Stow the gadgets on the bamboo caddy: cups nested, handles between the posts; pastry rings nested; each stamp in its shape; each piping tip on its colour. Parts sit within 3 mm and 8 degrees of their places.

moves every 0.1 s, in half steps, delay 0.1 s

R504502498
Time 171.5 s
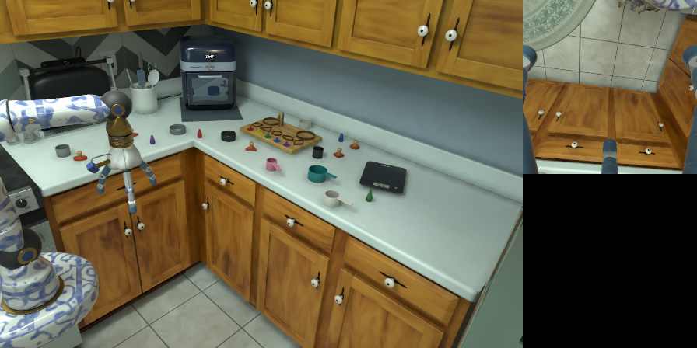C529 R416648477500600500461500592142t500418647i571541647m429541647e345596441

hold
hold
R503504500e495488494
Re495480494
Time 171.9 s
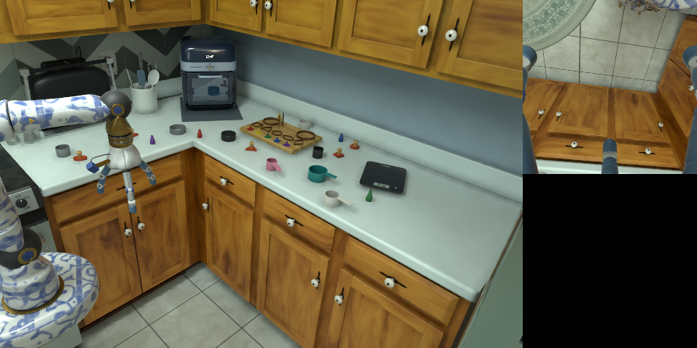C529 R416648477500600500461500592142t500418647i571541647m429541647e345596441

Re495476494
Re493474492
Re493468492
Re495464494
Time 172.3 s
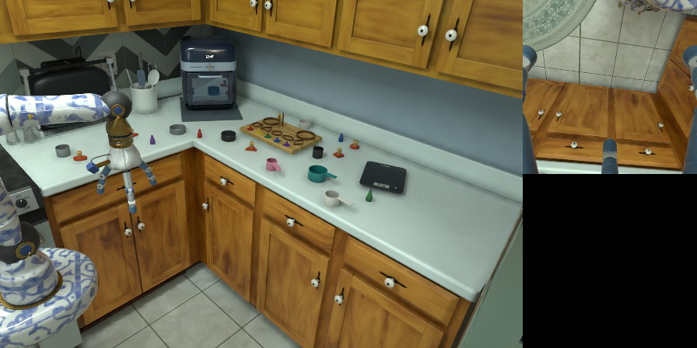C529 R416648477500600500461500592142t500418647i571541647m429541647e345591440

Re495462494
Re495460494
Re496458495
Re495458496
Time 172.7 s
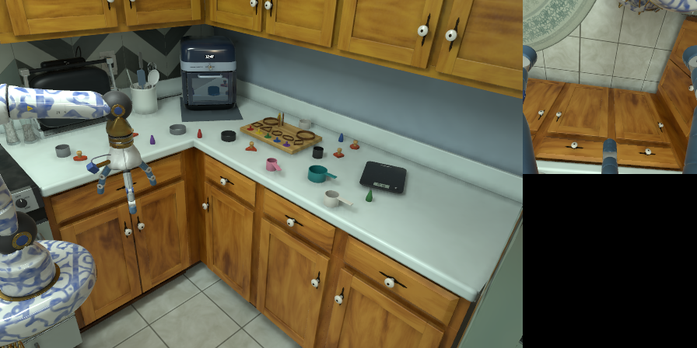C529 R416648477500600500461500592142t500418647i571541647m429541647e345583440

Re497458498
R504502501e497458498
Re498458499
Re498458499
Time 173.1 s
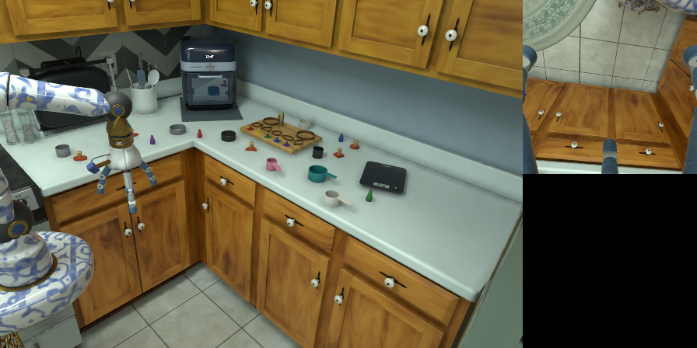C529 R417648477500600500461500592142t500418647i571541647m429541647e345574441

Re498458499
Re500458500
Re500462500
R504500498e498470499
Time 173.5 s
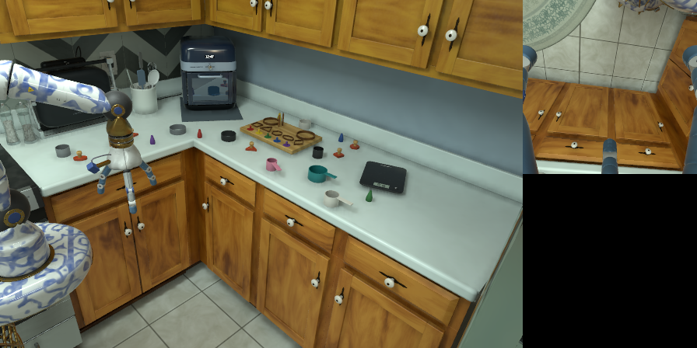C529 R417648477500600500461500592142t500418647i571541647m429541647e347565443

Re497478498
hold
Re495490496
hold
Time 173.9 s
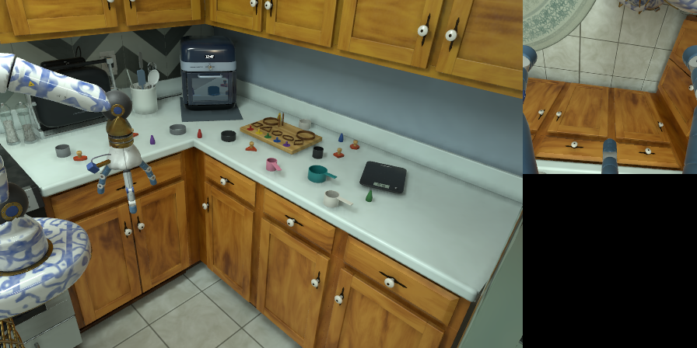C529 R416648477500600500461500592142t500418647i571541647m429541647e348560444

hold
hold
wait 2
R507502498
R512502494499504502500
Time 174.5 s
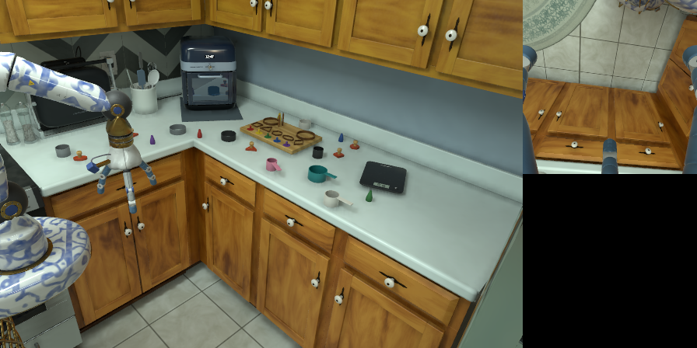C529 R416648477500600500461500592142t500418647i571541647m429541647e348559444

R518502489499510502500
R524502481499516502500
R532502474499522502500e507498518
R538504468498526503500e514498525
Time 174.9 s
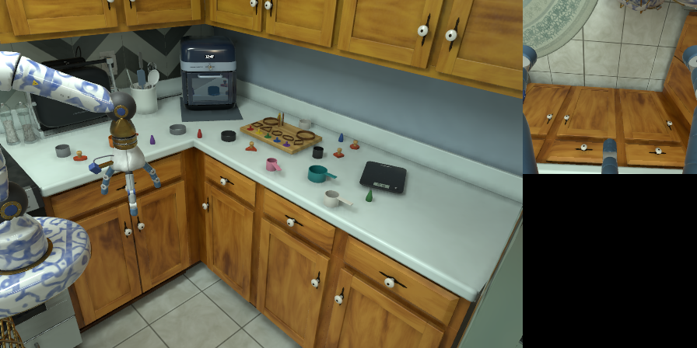C529 R420648474500600499469501595142t500418647i571541647m429541647e349559446

R543508462496530505500e521500525
R548512455496532505500
R550516445498536506500
R551520438500538507500
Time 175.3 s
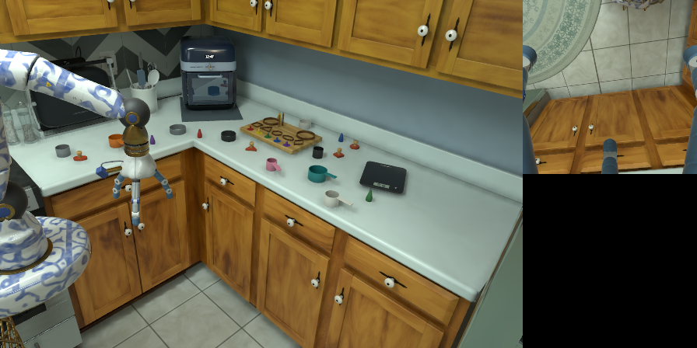C529 R428650465496600498491502600142t500418647i571541647m429541647e356559452

R552524429501542508500e547508497
R550528422504544508500e550512482
R548532411506546509500e550514472
R543536408508546509500e550516465
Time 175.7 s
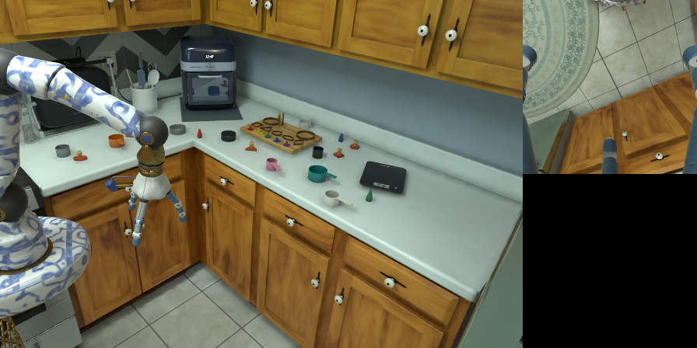C529 R438655451489599503522500598142t500418647i571541647m429541647e370562453

R538538401511548508500e545518452
R531540396512548507500e538520441
R524540396515546506500e528520431
R517540396518546503500e517520426
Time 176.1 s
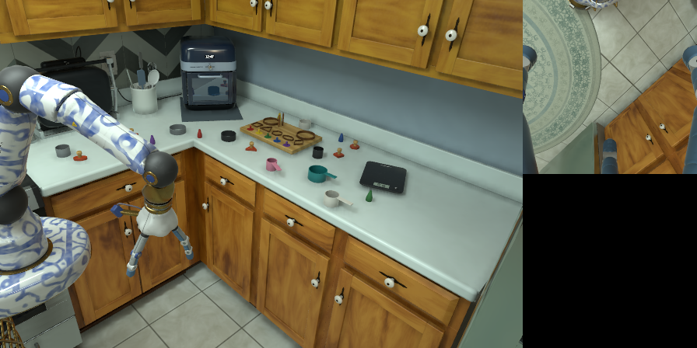C529 R444663430485598516553495584142t500418647i571541647m429541647e383567442

R511538397519544501500e507520423
R503534401517542500500e496520425
R499530407517538500500e486518428
R495526415517536497500e477516433
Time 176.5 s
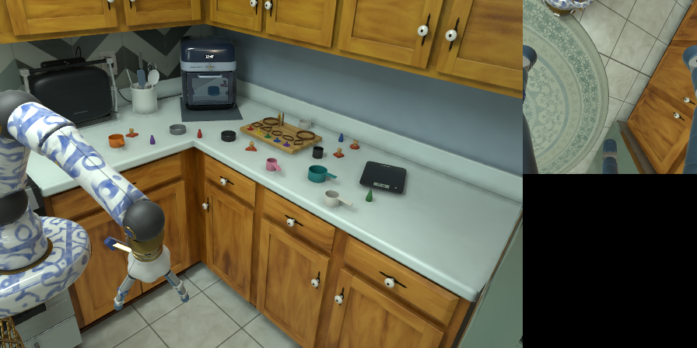C529 R446670410491594532577486562142t500418647i571541647m429541647e389574424

R494522421515532496500e473514443
R492518432512528497500e470510453
R493514445510522497500e470504463
R494512458507516498500e472500474
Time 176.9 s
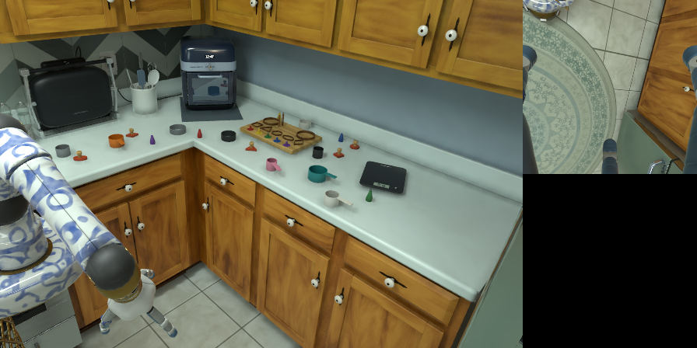C529 R444673395501590543588479542142t500418647i571541647m429541647e386580410

R497508470507512498500
R499506484
hold
R504502498
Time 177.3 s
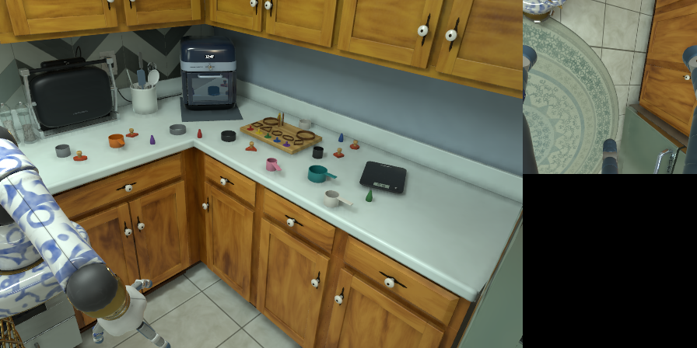C529 R443674390506588546591476535142t500418647i571541647m429541647e384583404

hold
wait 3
R505504496
R508504496
hold
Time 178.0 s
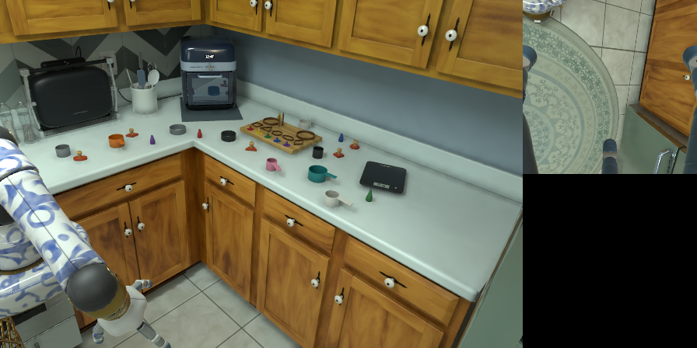C529 R443674390506588546591476535142t500418647i571541647m429541647e384583404

hold
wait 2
B503500502
B507500505
B511500507
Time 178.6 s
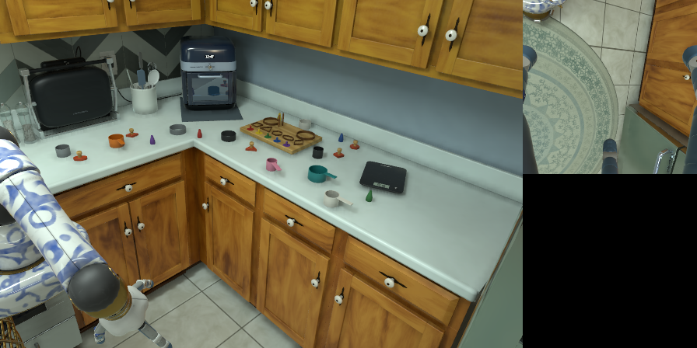C529 R444674391506588546590476535142t500418647i571541647m429541647e385583404

B514501509
B517501511
B520501514
B524501516
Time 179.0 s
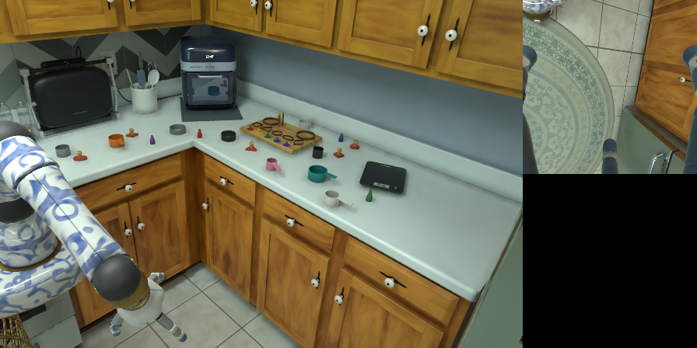C529 R451674397504588546589476538142t500418647i571541647m429541647e391583408

B527501518
B531501520
B534502522
B536503524
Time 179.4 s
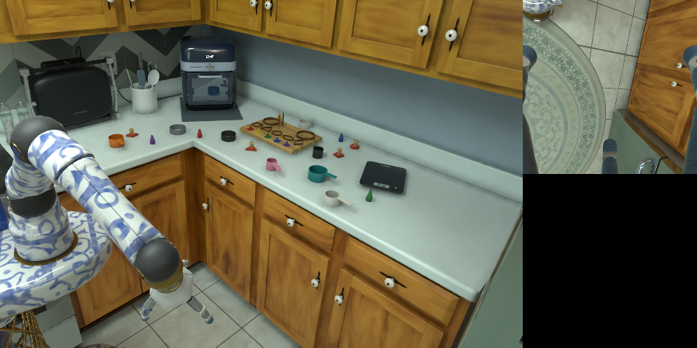C529 R464674408502588547587476543142t500418647i571541647m429541647e403584415

B538502525
R491494506 B541501526
B543504529
B546505531
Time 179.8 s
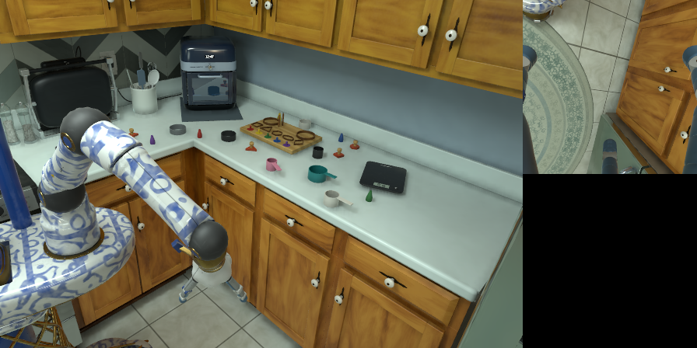C529 R482675425498588547584476549142t500418647i571541647m429541647e418581429

B548504532
B550504533
B550505534
B552504535
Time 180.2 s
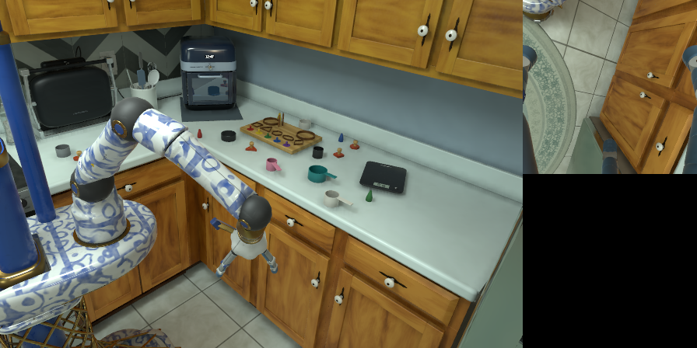C529 R503675452493588546578476558142t500418647i571541647m429541647e441581451

B553504535
B553503535
B554504536
B554504536
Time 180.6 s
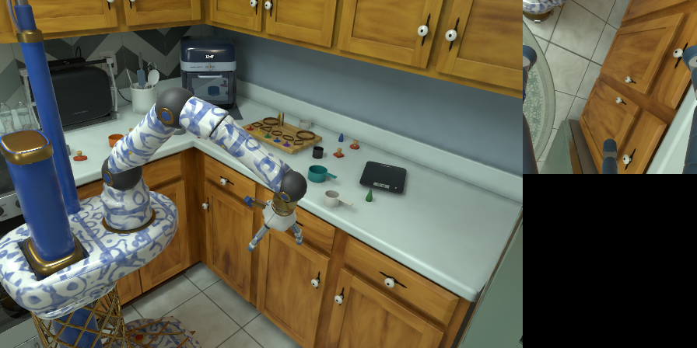C529 R519675476489588545573476564142t500418647i571541647m429541647e455581466

B554504535
B553503535
B552503535
B552503535
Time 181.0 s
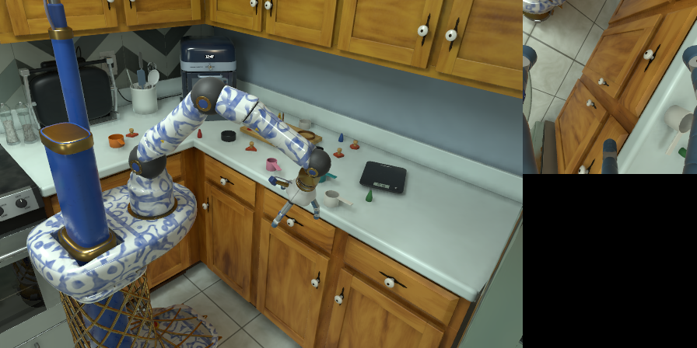C529 R535675505484588544566476572142t500418647i571541647m429541647e472581489

B551503534
B550503533
B548503532
B546503530
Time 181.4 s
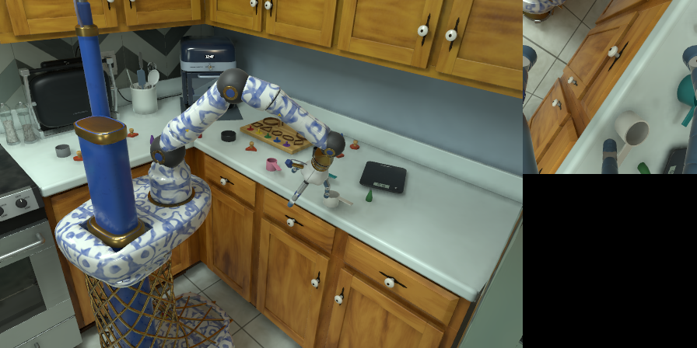C529 R547675534480588542558476578142t500418647i571541647m429541647e486581513

B544503529
B542503528
B540502527
B538502525
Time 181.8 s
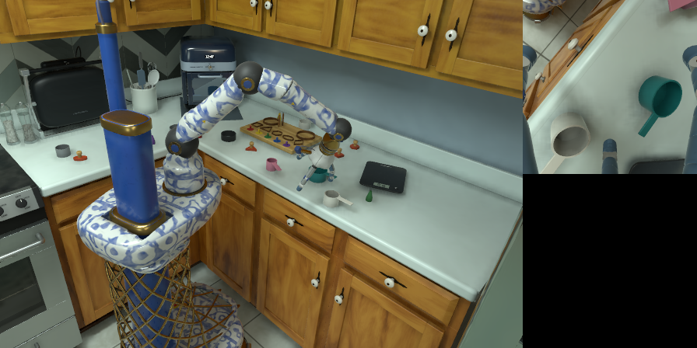C529 R555675561477588540552476582142t500418647i571541647m429541647e496581534

B535502523
B532502521
B529502519
B525501517
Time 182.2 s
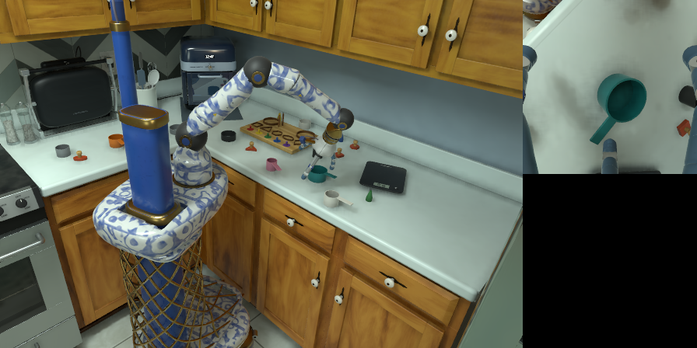C529 R560675581474588539546476586142t500418647i571541647m429541647e503581552

B522501514
B519501512
B516501510
B512500508
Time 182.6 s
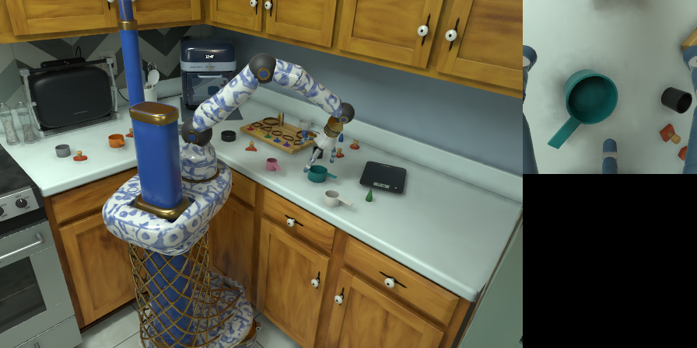C529 R562675594472588538543476587142t500418647i571541647m429541647e506581563

B508500506
B504500503
hold
hold
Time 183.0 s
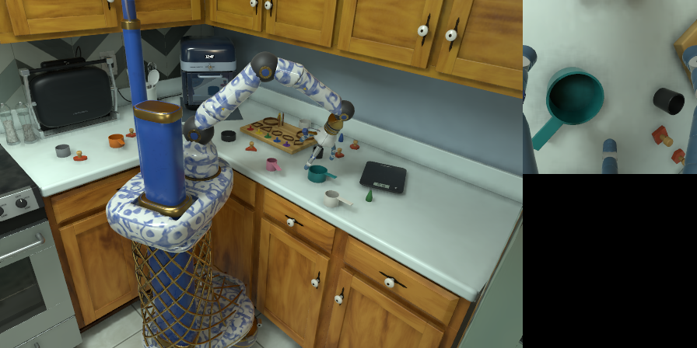C529 R562675599472588537541476588142t500418647i571541647m429541647e508581568

R507508498t500502500i498499500m502499500
R511520495t500508500i493496500m507496500
R512538497499502502500t500512500i490494500m510494500
R510552497t500511500i491495500m509495500
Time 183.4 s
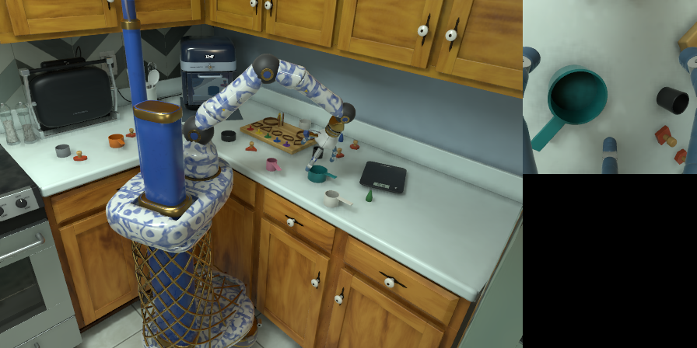C529 R564678598472588537541476588137t500423647i566538647m434538647e509583567

R504548498t500508500i491495500m509495500
R501534498t500506500i491495500m509495500
Rt500505500i492495500m508495500
R499504502t500505500i497498500m503498500
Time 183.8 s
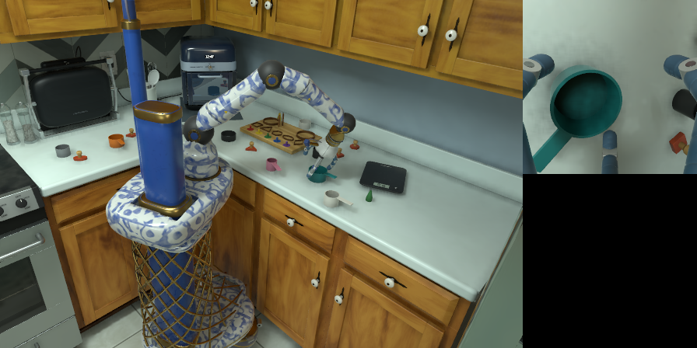C529 R565687597471588537542477588112t500435647i555532647m445532647e514587567

Rt500503500
R500500500t500499500i495497500m505497500
Ri499500500m501500500
Rt500503500i499499500m501500500
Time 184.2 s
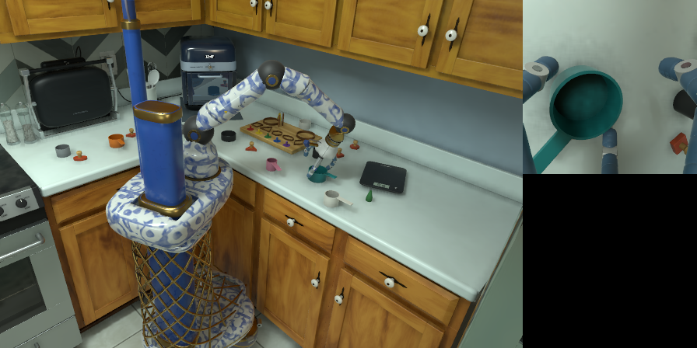C529 R565687597472588537542477588104t500437647i551529647m449529647e514587567

R497498500t500506500i497498500m503498500
R496496499t500504500i500500499m500500499
Rt500503500i496498500m504497500
Rt500500499i502501500m498501500
hold
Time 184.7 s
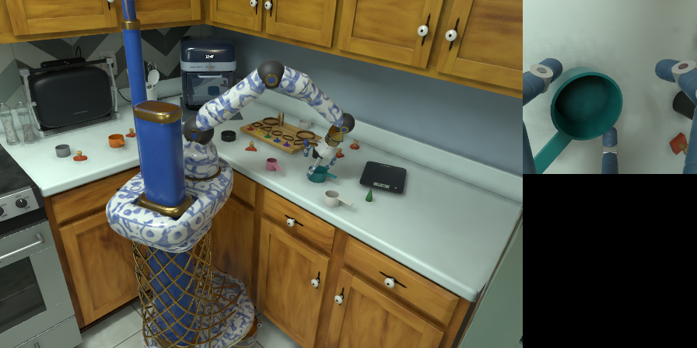C529 R564686597472588537542477588097t500442647i548528647m452528647e513587567

Rt500499500
Rt500508500m506497500
hold
hold
R500500500t500502500m506497500
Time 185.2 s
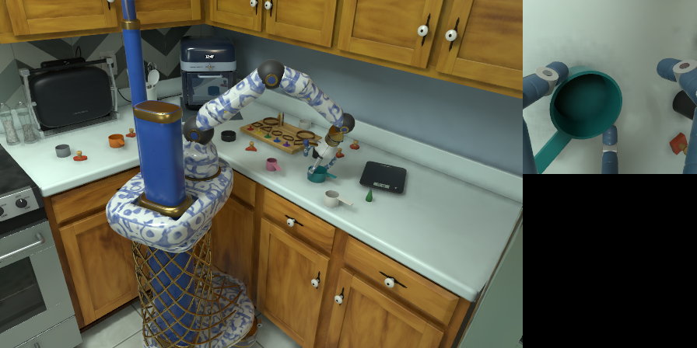C529 R564686597472588537542477588093t500448646i551529647m454527647e513587567

Rt500503500m506496500
Rt500505500
Rt500507500
Rt500508500
hold
